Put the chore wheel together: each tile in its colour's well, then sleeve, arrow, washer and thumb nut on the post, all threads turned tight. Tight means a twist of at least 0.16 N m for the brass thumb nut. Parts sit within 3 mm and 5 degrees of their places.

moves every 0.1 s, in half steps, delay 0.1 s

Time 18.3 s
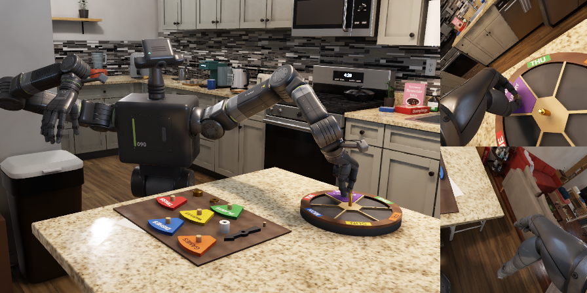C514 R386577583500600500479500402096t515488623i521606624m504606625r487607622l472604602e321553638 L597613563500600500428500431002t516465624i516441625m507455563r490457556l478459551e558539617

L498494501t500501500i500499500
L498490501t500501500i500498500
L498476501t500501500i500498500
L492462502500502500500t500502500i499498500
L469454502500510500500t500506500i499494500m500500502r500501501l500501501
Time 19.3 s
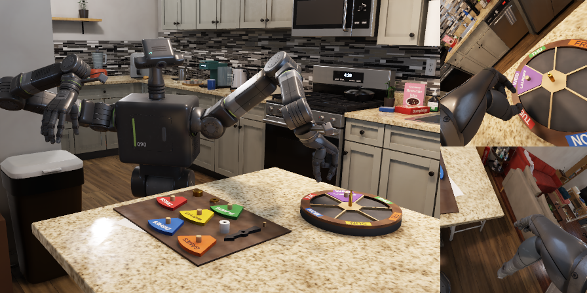C514 R386577583500600500479500402096t515488623i521606624m504606625r487607622l472604602e321553638 L576602563501600500413501451014t515474624i515432625m507457569r490459561l478461556e554528624

L358488500499550503500e494488515
L360492501499550503500m500499502r500500502e499498503
L360492501501550502500r500500502l500500502e492496491
L360496501501550502500m500499502e489500476
L359498499501550502500r500500502e481500467
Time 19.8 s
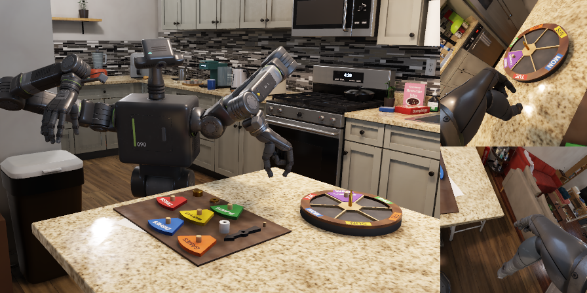C514 R386577583500600500479500402096t515488623i521606624m504606625r487607622l472604602e322553638 L542599563501600500400501492015t515474624i515432625m507457573r490459564l479461558e552524626

L357500498501552502500e482508455
L358502500501552502500r500500502e472508447
L359506499499552503500e467510441
L359508499499550503500e458514434
L359510499499550503500e452520426
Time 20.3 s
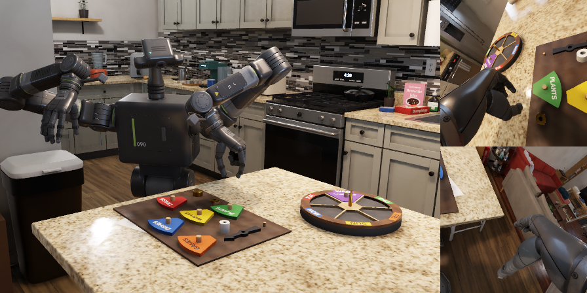C514 R386577583500600500479500402096t515488623i521606624m504606625r487607622l472604602e322552638 L508600562501600500406501535015t515474624i515432625m507457574r490459566l479461559e545525615

L359514499501550502500e445526423
L362518500502550503500e441532423
L380522499502544503500e444532433
L399524500500536504500e447532443
L433526499499524503500e465536453
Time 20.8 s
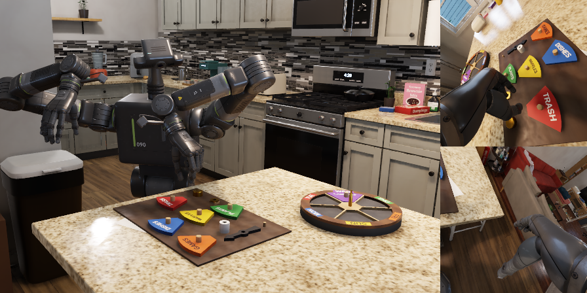C514 R385577583500600500479500402096t515488623i521606624m504606625r487607622l472604602e322553638 L475604562501600500428500569015t515474624i515432625m507457574r490459566l479461559e531530598

L461524499499514503500e481540462
L484514500e496530477
hold
L501500502500502500500
hold
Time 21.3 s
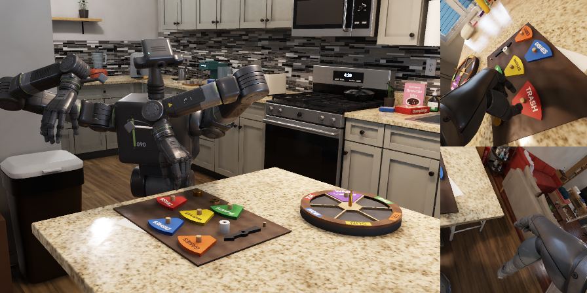C514 R386577583500600500479500402096t515488623i521606624m504606625r487607622l472604602e321553638 L468608562499600500434500575015t515474624i515432625m507457574r490459566l479461559e526537590

L501498502500500500500
hold
L501500502
L502510503
L502522503t500498500i500502500
